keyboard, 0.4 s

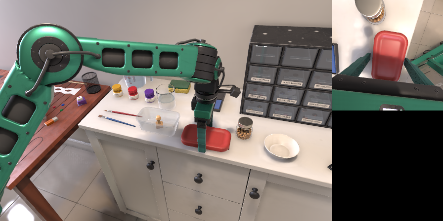R 85 592 573, 0 100 0, -33 0 -95, 112. Camera 613, -6 63 78, 100 9 0

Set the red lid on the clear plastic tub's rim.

> x6
